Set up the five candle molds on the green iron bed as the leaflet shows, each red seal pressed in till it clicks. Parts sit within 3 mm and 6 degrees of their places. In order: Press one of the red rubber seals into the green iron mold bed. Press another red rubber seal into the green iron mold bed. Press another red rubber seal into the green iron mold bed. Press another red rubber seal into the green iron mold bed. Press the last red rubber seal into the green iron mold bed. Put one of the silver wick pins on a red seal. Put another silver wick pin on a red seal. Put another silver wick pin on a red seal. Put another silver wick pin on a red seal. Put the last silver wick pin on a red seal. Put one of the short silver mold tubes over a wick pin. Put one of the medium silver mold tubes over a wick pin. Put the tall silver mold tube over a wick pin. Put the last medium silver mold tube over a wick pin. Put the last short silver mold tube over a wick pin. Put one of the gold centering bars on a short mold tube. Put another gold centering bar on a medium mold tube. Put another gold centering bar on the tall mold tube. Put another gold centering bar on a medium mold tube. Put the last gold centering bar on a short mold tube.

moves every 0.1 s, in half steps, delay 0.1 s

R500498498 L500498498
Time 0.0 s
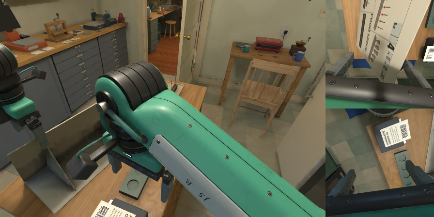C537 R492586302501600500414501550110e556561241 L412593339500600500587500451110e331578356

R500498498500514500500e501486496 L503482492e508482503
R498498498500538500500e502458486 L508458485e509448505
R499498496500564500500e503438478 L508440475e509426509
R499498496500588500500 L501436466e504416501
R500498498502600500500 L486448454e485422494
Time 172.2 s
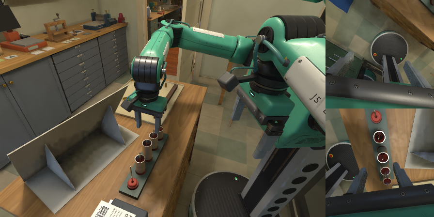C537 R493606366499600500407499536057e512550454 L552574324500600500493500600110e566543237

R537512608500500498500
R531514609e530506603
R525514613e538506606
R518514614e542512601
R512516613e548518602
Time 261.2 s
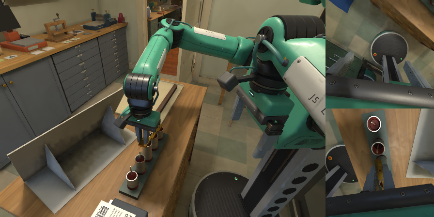C537 R487616358500600500407500536013e512548447 L552574324500600500493500600110e566544237

hold
R501500504
R501500506
hold
hold
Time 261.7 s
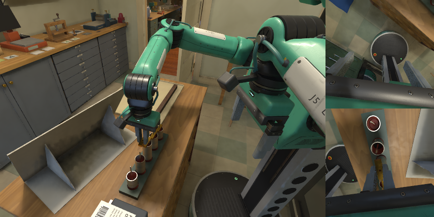C537 R487617358500600500407500536013e512549447 L552574324500600500493500600110e566544237

hold
R497500481
R491504460
R491510462
R495514477
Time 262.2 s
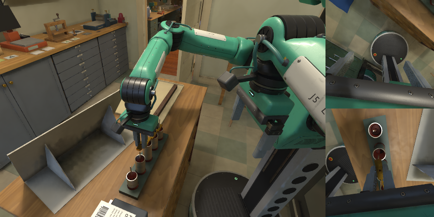C537 R486618353500600501407500536013e512550442 L552574324500600500493500600110e566544237

R497518492
R500518502
R501510504
hold
hold
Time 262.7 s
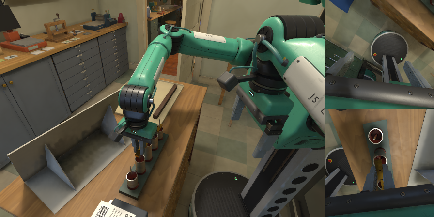C537 R485622351500600500407500536013e511552439 L552574324500600500493500600110e566544237

hold
hold
R500516502
R499534504
R500536502
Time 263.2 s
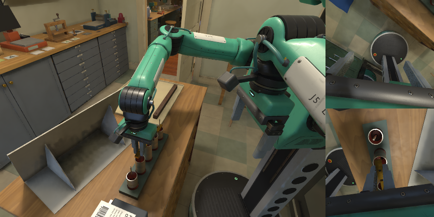C537 R485626351500600500407500536013e511555439 L552574324500600500493500600110e566544237

R500528502
R502520502e499508492
R504516503
hold
hold
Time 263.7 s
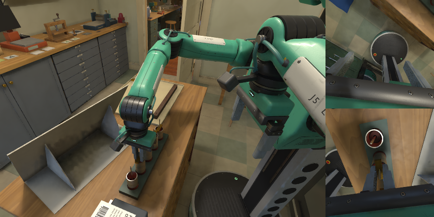C537 R484631351500600500407500536013e511556438 L552574324500600500493500600110e566544237

hold
R502502502500500500515
hold
hold
hold
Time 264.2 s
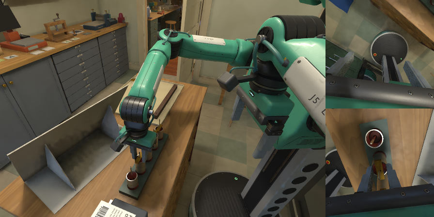C537 R484631351500600500407499536028e511557438 L552574324500600500493500600110e566544237

R502494502
R502464502
R501428504
R505402509
R510394518500502500500
R515394534500504500500
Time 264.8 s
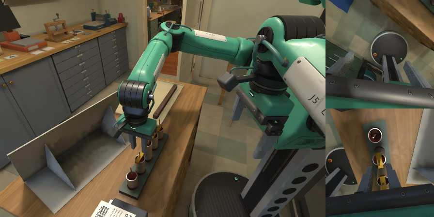C537 R485616352500600500407499536028e512550440 L552574324500600500493500600110e566544237

R521404551500506500500
R526424574500510498500
R530448591500512498500
R528472605500512500500e521478598
R525492611500512500500e524490602
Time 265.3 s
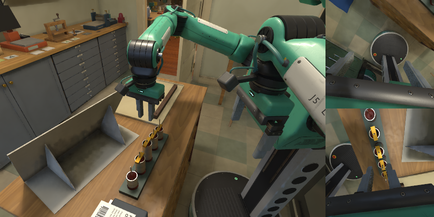C537 R491596369499600500410500544028e515538457 L552574324500600500493500600110e566544237

R518506614500512498500e528502605
R514514615500512498500
R508516614500514498500
R504516614500514500500
R500518613502512500500
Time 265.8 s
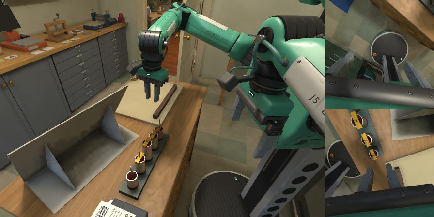C537 R494598399500600499416500554028e524538485 L552574324500600500493500600110e566544237

R496518613502512498500
R492516612500512498500e549520580
R490516612500512500500e552520574
R486516611502512500500e553520568
R485516609502514500500e550522560
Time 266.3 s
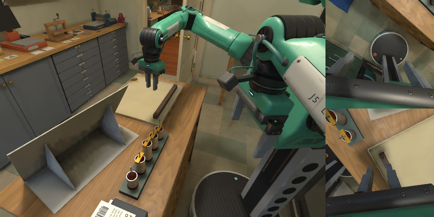C537 R492604432500600500423500564028e540545511 L552574325500600500493500600110e566545237

R481514608502514500500e549522553
R478516610500512500500e550522549
R475516608500512500500
R473514607502514500500
R473516605502512500500
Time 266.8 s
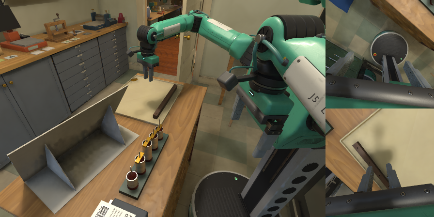C537 R486608458500600499430501572028e551550523 L552574325500600500493500600110e566544237

R471516605502512500500
R469516605500512500500
R467514604500514502500e522510515
R467514604502514502500e515508510
R465514602502512500500e507510505
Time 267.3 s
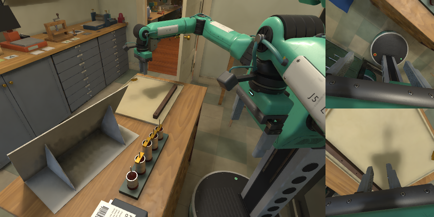C537 R476613490500600499441501580028e561555530 L552574325500600500493500600110e566544237

R463516602502512500500e498510500
R461518604502512500500e491506495
R462520600502512502500e483506492
R462526596502512502500
R463538594502512500500
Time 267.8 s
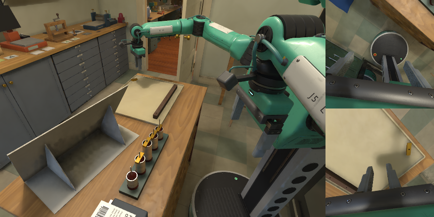C537 R466619517500600500450501587028e558558529 L552574325500600500493500600110e566544237

R464552586502510500500
R468570572502510502500
R474582555502508502500
R485582534
R494572515500502502500
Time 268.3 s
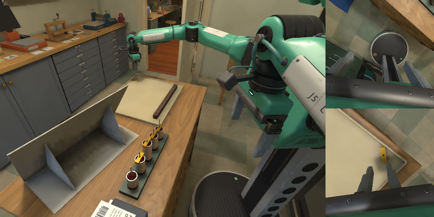C537 R459636535501600500457500590028e551564524 L552574325500600500493500600110e566544237

R498542502
R500512498
hold
R503496496
hold
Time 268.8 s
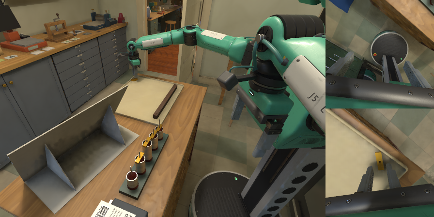C537 R458644536500600500457500590028e548569523 L552574325500600500493500600110e566544237

hold
R503496496
R503496494
R503496494
hold
hold
